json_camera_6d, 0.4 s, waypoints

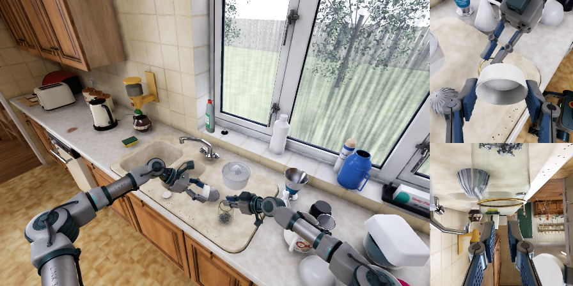R 56 249 858, -69 10 71, -60 47 -65, 16. L -46 200 801, 81 49 34, -1 58 -82, 58. Base. Camera 831, 0 -82 -58
{"right": {"position": [0.056, 0.249, 0.858], "rotation": [0.400, 0.878, 0.262, -0.598, 0.467, -0.651], "gripper": 0.016}, "left": {"position": [-0.046, 0.200, 0.801], "rotation": [0.593, -0.654, -0.470, -0.009, 0.579, -0.816], "gripper": 0.058}, "base": [0.000, 0.000, 0.000]}

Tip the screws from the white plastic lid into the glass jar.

{"right": {"position": [0.062, 0.242, 0.848], "rotation": [0.399, 0.878, 0.262, -0.598, 0.467, -0.651], "gripper": 0.016}, "left": {"position": [-0.046, 0.199, 0.801], "rotation": [0.594, -0.656, -0.466, 0.005, 0.582, -0.813], "gripper": 0.048}, "base": [0.000, 0.000, 0.000]}
